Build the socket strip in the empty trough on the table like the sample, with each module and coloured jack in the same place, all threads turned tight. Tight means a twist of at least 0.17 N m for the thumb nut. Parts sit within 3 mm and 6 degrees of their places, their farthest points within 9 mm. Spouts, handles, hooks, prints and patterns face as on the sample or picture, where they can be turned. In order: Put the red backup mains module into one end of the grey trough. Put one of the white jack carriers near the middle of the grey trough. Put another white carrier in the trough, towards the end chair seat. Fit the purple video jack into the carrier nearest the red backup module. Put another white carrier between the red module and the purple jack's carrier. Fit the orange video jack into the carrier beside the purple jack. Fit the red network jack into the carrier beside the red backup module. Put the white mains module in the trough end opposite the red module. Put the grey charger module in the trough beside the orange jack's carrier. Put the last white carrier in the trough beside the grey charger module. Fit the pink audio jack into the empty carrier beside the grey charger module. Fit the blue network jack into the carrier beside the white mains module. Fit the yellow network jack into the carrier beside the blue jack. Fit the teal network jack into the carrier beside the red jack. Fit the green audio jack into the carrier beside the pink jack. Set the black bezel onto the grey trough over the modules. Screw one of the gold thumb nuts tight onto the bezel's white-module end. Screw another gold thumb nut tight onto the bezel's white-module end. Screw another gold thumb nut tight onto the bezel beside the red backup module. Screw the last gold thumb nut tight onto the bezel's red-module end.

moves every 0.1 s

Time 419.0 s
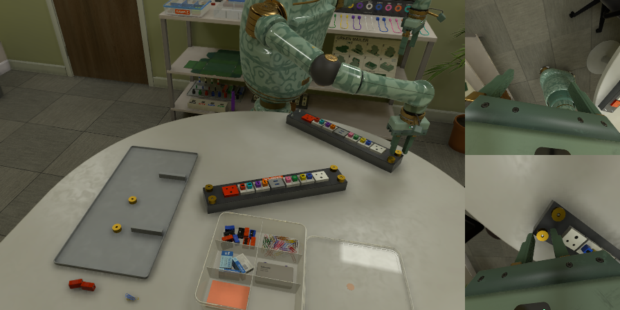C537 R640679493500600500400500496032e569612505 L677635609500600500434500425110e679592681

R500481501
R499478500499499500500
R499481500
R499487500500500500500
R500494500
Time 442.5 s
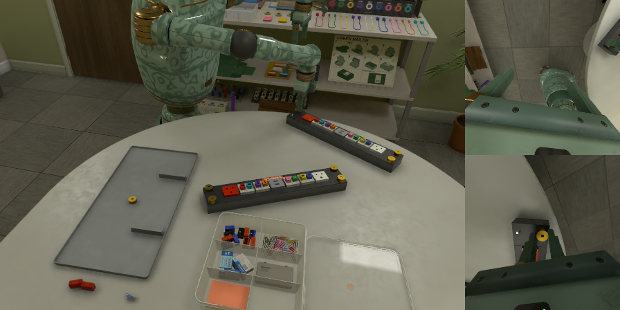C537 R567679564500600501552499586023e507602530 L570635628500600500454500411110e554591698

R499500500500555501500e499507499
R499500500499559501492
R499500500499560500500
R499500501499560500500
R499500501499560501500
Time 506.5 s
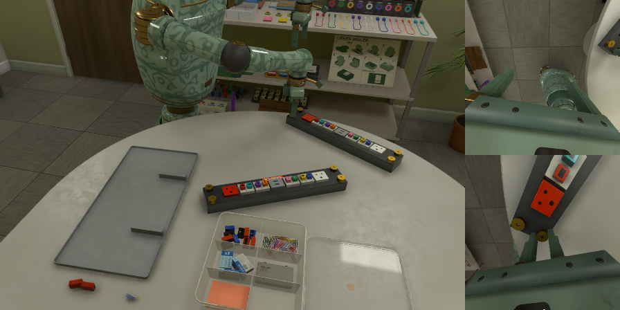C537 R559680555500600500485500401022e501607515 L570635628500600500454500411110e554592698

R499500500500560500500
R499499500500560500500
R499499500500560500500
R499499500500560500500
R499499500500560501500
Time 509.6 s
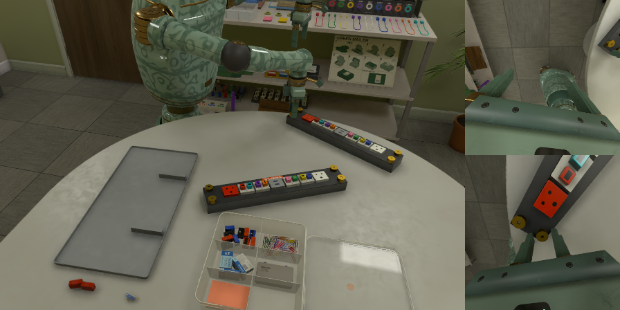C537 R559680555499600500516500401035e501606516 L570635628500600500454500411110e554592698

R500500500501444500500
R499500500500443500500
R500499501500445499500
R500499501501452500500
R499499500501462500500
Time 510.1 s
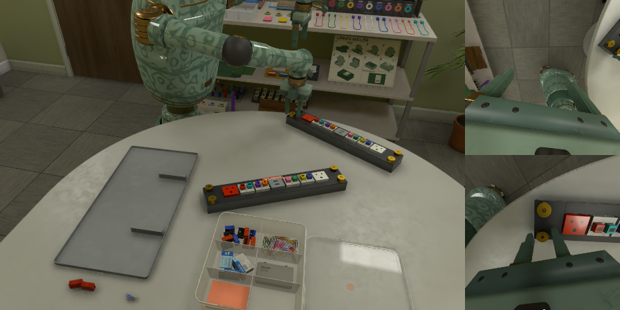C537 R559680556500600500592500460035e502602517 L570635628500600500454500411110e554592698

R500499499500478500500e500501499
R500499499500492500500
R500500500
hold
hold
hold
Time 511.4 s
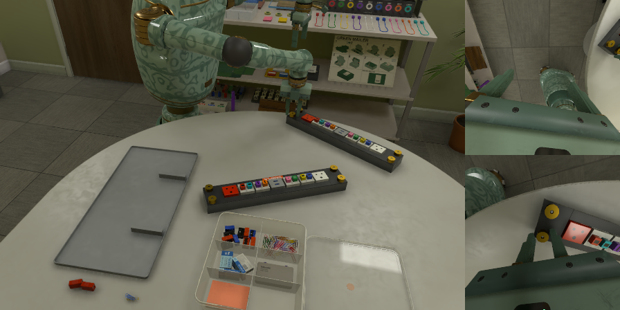C537 R559680556500600501596500472023e502603516 L570635628500600500454500411110e554592698

R499499501500543500500
R499499501499552500500
R498499501499556500492
R498499501500557500500
R498499501500557500500
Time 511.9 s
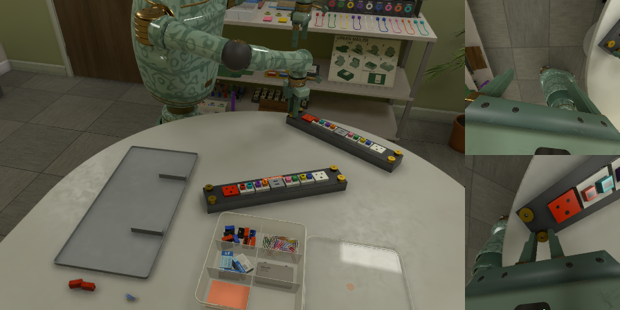C537 R559680555500600500534500406023e501606516 L570635628500600500454500411110e554592698

R498499501500557500500
R498499501500557501500
R498499501500557501500
R498499501500557500500
R498499501500557500500
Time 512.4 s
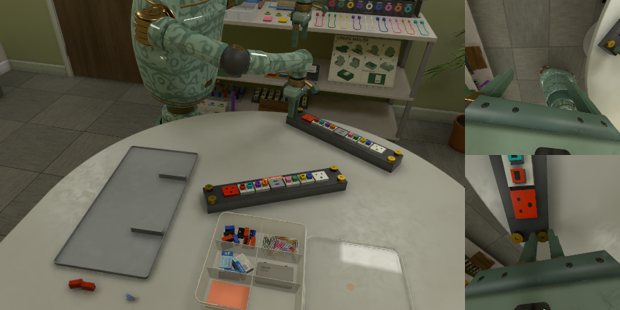C537 R559680555500600500434500425023e500610515 L570635628500600500454500411110e554592698

R498499502500557500500e497513500
R498499502500557501500
R498499502501557501500
R498499502500557500500
R498498502500557500500
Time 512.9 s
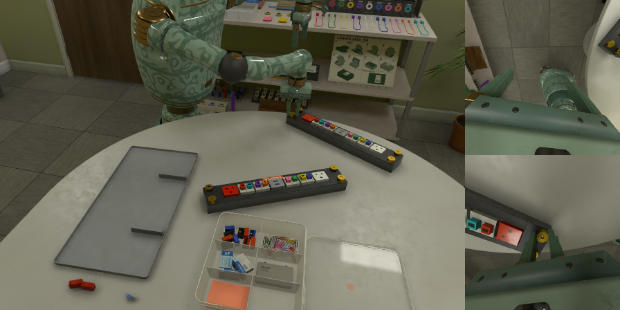C537 R559680555500600500402500521023e499616515 L570635628500600500454500411110e554592698

R498498502501555500500
R498498502501549500500
R498498502500539500500
R498498502500522500500
R498498502500508500500
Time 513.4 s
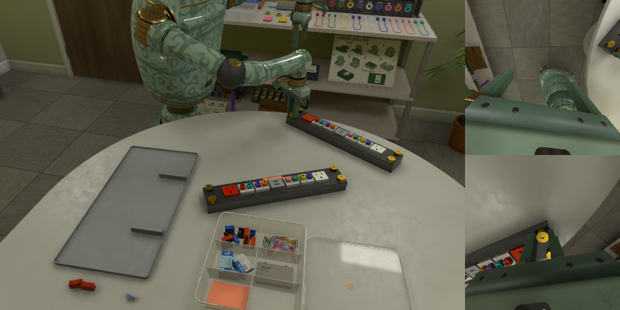C537 R558680555500600500445500583023e497620516 L570635628500600500454500411110e554592698

hold
hold
R499498501501485500513
R499498501501469500500
R500499500500455500500
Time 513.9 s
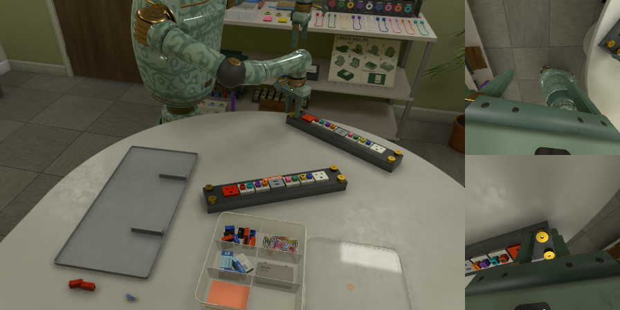C537 R558680555500600501429500571036e498619515 L570635628500600500454500411110e554592698

R500500500500446500500
R500499501500442500500
R500499500500442500500
R500499500500442500500
R500499500500442500500
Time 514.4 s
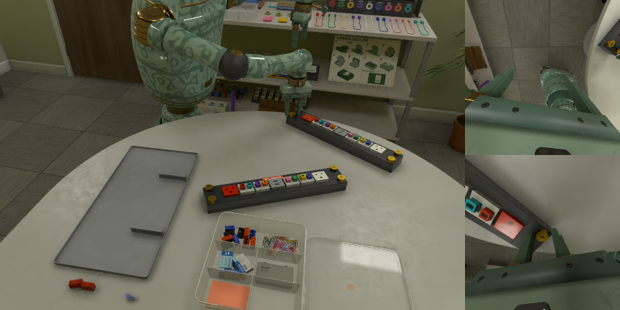C537 R559680555500600500403500474036e499613515 L570635628500600500454500411110e554592698

R499500500500442500500
R499500500501442500500
R500499500501441500500
R500499500500442500500e501495501
R499499500500442500500
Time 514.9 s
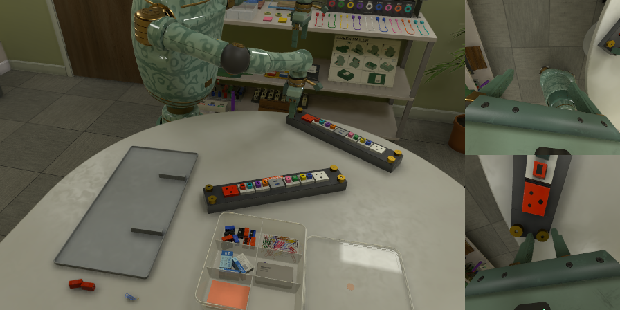C537 R559680555500600500478500402036e501608516 L570635628500600500454500411110e554592698

R499500501501442500500
R500500501501442500500
R500499500500441500500
R500499500500441499500
R499499501501443500500
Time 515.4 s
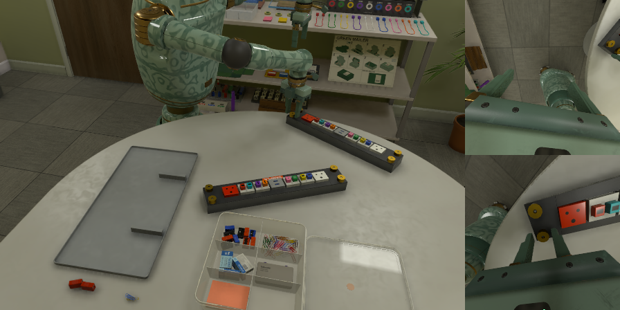C537 R559680556500600500577500436036e502604516 L570635628500600500454500411110e554592698

R499499500501451500500
R500500500500460500500
R500500500500477500500
R500499500
hold
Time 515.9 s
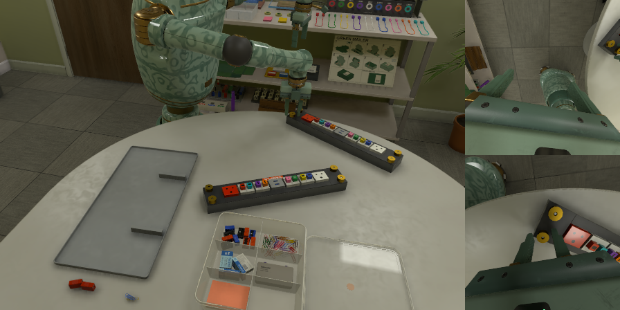C537 R559680556500600500599500489036e502602517 L570635628500600500454500411110e554592698

hold
R500499499500514500479
R500499499500530500500
R500499499500545500500
R499499499500554500500
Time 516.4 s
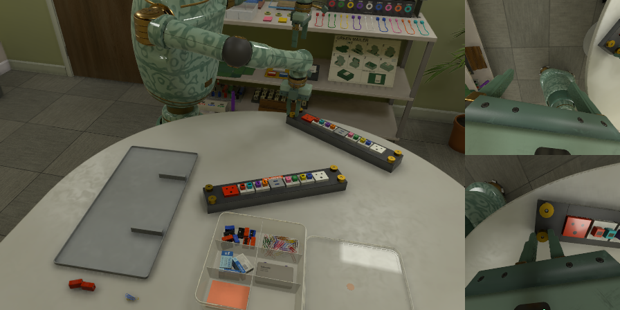C537 R559680556500600501592500460022e502603516 L570635628500600500454500411110e554592698

R499499499499557500500
R499499500499558500500
R499499500500558500500
R499499500500558500500e497511498
R499499500500558500500
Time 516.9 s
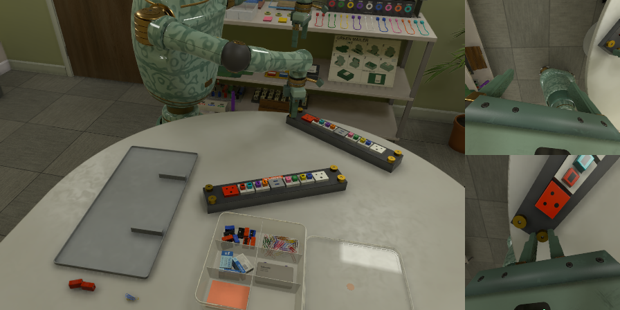C537 R559680555500600500499500400022e501607515 L570635628500600500454500411110e554592698

R499499500500558500500
R499499500500558501500
R499499500500559501500
R499499501500558500500
R499499501499558500500
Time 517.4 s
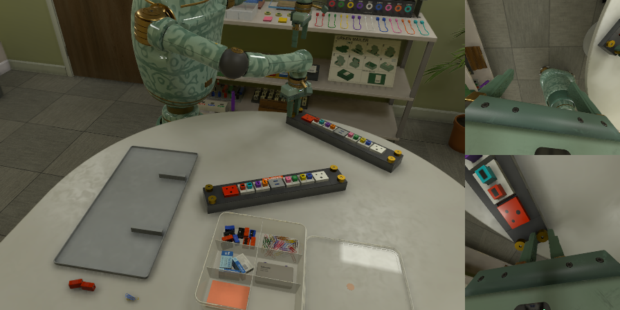C537 R559680555500600501411500455022e499612515 L570635628500600500454500411110e554592698

R499499501499558500500
R499499501500558500500
R499499501500558500500
R499499501500557500500
R499499501500550500500
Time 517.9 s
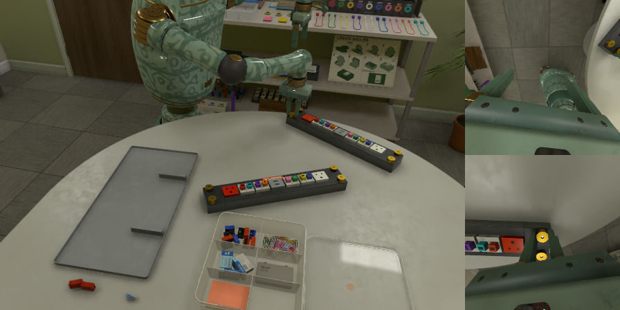C537 R559681555500600500412500548022e498617516 L570635628500600500454500411110e554592698

R499499501501540500500
R500499501501523500500
hold
R500499501500501500500
hold
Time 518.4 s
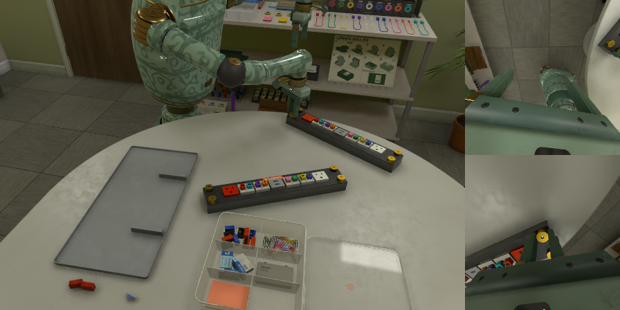C537 R558681555500600500445500584022e498619516 L570635628500600500454500411110e554592698

hold
R499499500500486500513
R499499500501471500500
R499499500501458500500
R499499500500449499500
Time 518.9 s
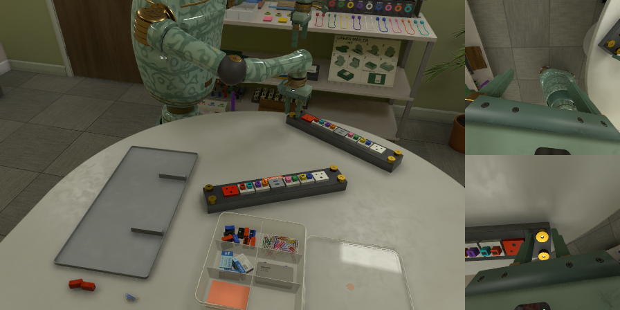C537 R558680555500600501413499549035e498617516 L570635628500600500454500411110e554592698

R499499500500446500500
R500499500500446500500
R500500500500446500500e502494500
R500500500500445500500
R500500500501445500500
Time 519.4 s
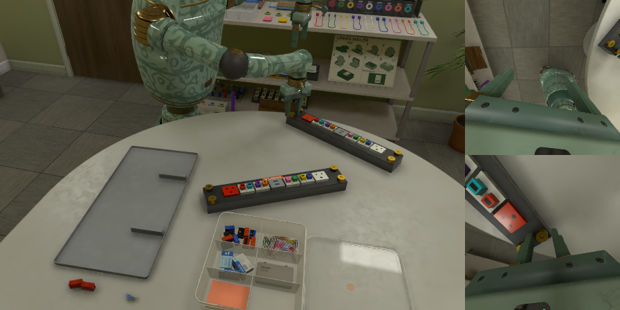C537 R559681555500600500413500451035e499613515 L570635628500600500454500411110e554592698

R500499500501445500500
R499499500500446500500
R500499500500446500500
R500499500501445500500
R500499500501445500500
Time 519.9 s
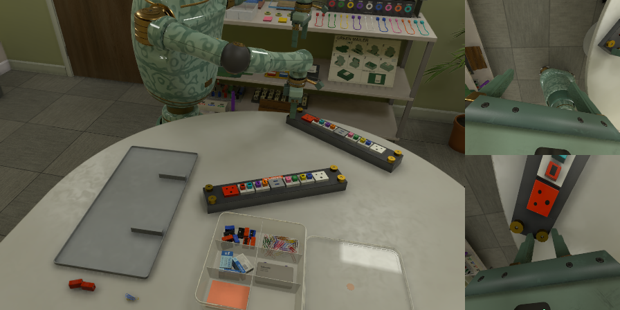C537 R559680555499600501496501400035e501607516 L570635628500600500454500411110e554592698

R500500500500445499500
R500500500500445499500
R499499500501445500500
R499499500501445500500
R500499500500445500500
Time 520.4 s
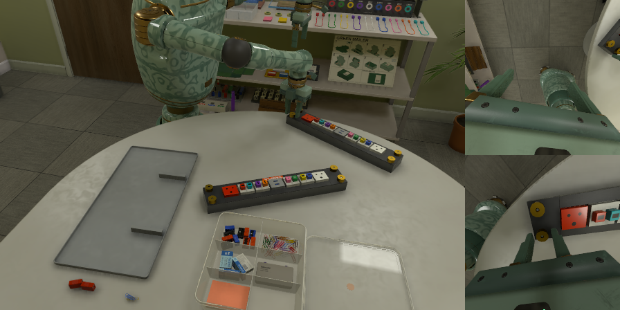C537 R559680555500600501583500444035e501603516 L570635628500600500454500411110e554592698

R500500501500446500500
R500500500500453500500
R500499500500463500500
R499499500500479500500
hold
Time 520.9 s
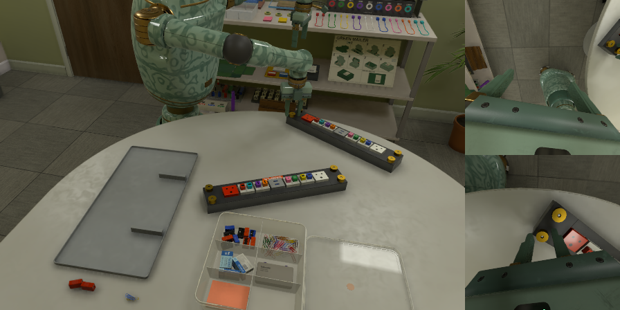C537 R559681555500600500600500506035e502601517 L570635628500600500454500411110e554592698

hold
hold
R499499500500513500480
R499499501500528500500
R499500501500542500500
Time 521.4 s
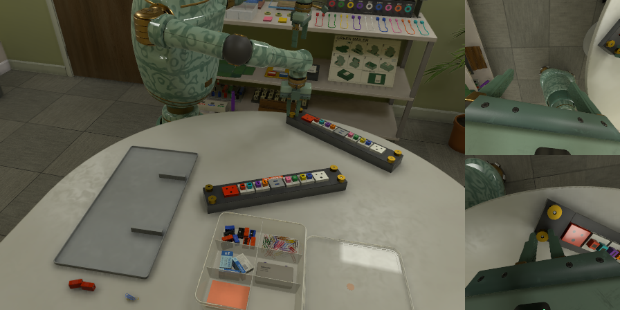C537 R559680555500600500598500479023e502601517 L570635628500600500454500411110e554592698

R499500501500551500500e498509498
R499500501500554500500
R499500500500555500492
R499500500500555500500
R499499500500555500500
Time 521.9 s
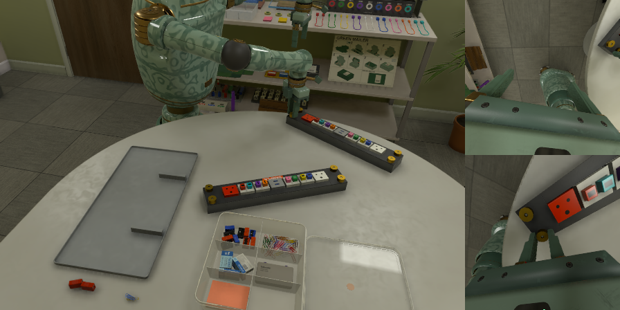C537 R559681555500600501534501406023e501605516 L570635628500600500454500411110e554592698

R499499500500555500500
R499499500500555500500
R499499500499555500500
R499499500499554501500
R499499500500555500500
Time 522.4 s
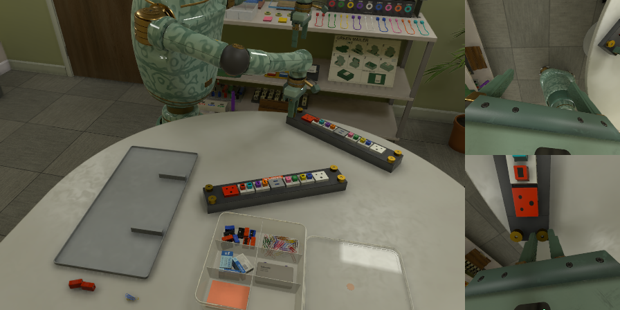C537 R559680555500600500439500421023e500609515 L570635628500600500454500411110e554592698

R499499500500487500500
R499500500500463500500
hold
hold
hold
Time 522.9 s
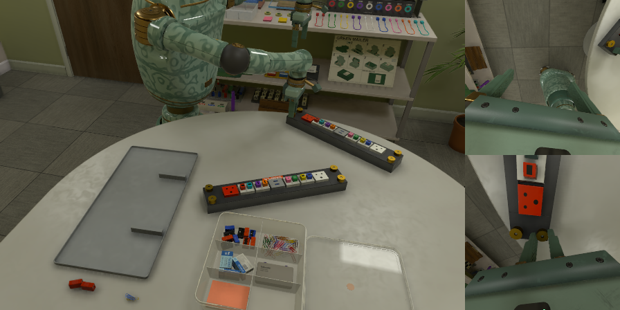C537 R558680555500600500457500410022e500608515 L570635628500600500454500411110e554592698

R499500500500512500500
R499500500500525500500
R499500500500531500500
R500499500500533500500
R500499500500532500500
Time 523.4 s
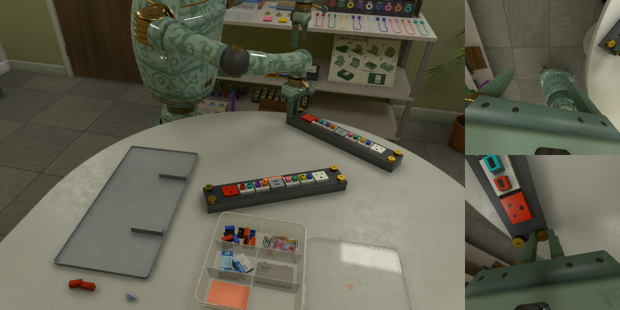C537 R559680556500600501421500439023e500610515 L570635628500600500454500411110e554592698

R500500499499528500500
R499500500499517500500
R499500500500506500500
hold
hold
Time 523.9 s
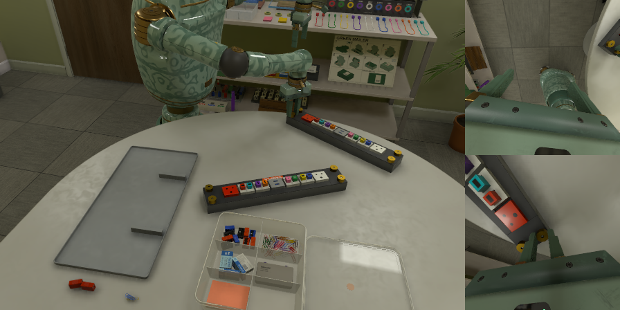C537 R559680555500600500410500457022e500611515 L570635628500600500454500411110e554592698

R499500500500508500500
R499499500500515500500
R499499500500512500500
hold
hold
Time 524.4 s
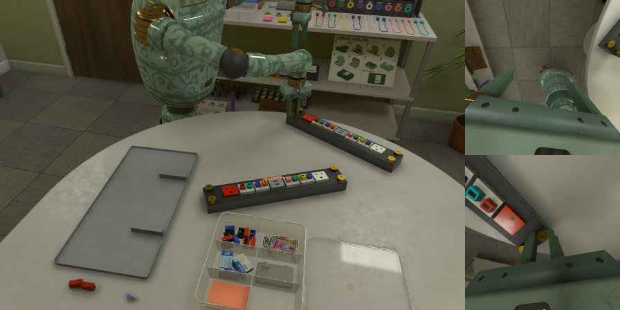C537 R559680556500600500405500470022e499612515 L570635628500600500454500411110e554592698

R499499500500501500510
hold
hold
hold
R500498500
R500489500
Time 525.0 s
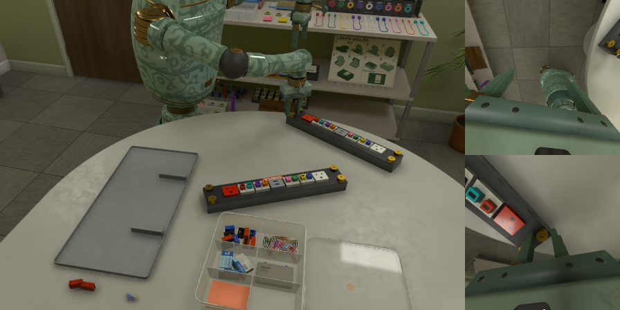C537 R558680555500600500404500471032e499612515 L570635628500600500454500411110e554592698

R499477500
R494462500
R486450500500500500540
R474447499500500501540
R464450499500500501530
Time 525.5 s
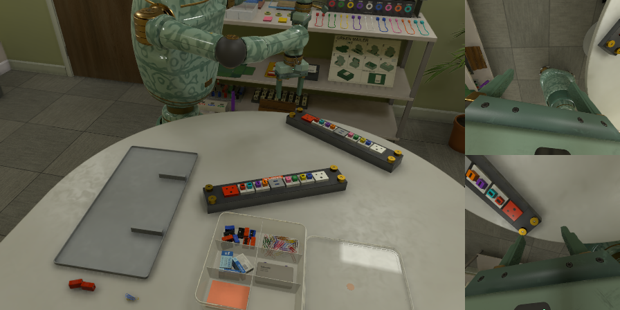C537 R551657555500600500404501471080e497599508 L570635628500600500454500411110e554592698

R461457498
R464465499
R472476499
R481484500
R491493500
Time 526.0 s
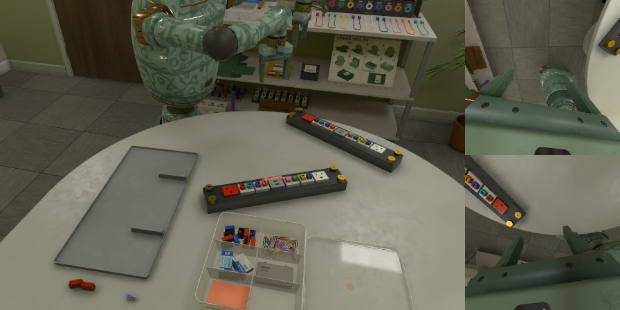C537 R536643555500600500404500471080e490590499 L570635628500600500454500411110e554592698

R497498500
hold
hold
R500499500499500500500
hold
hold
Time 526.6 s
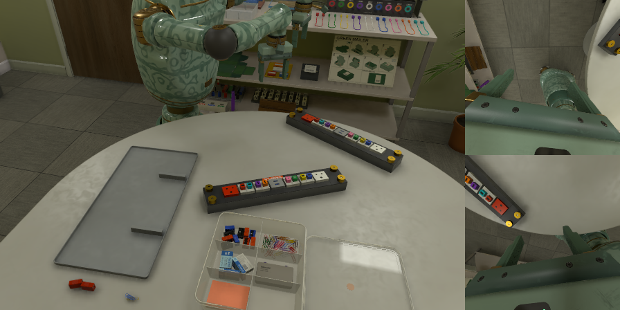C537 R536643555500600500404500471080e490589499 L570635628500600500454500411110e554592698

hold
hold
hold
hold
hold
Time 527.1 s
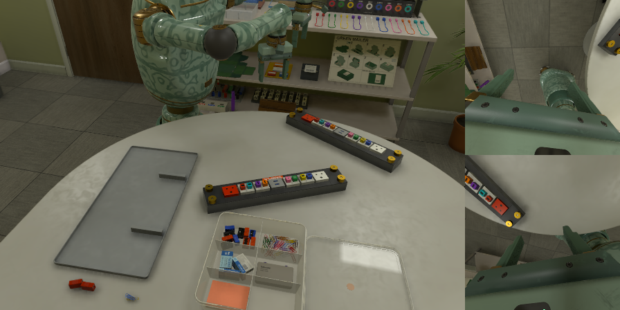C537 R536643555500600500404500471080e490589499 L570635628500600500454500411110e554592698

hold
hold
hold
hold
hold
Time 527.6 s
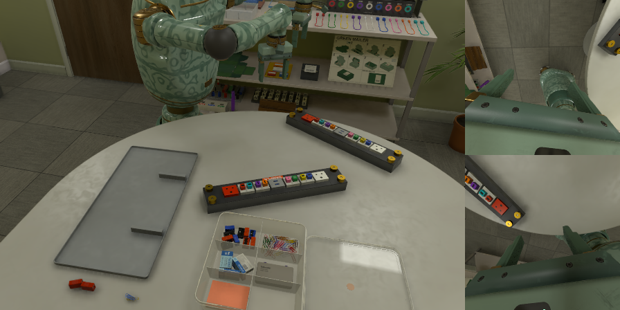C537 R536643555500600500404500471080e490589499 L570635628500600500454500411110e554592698

done
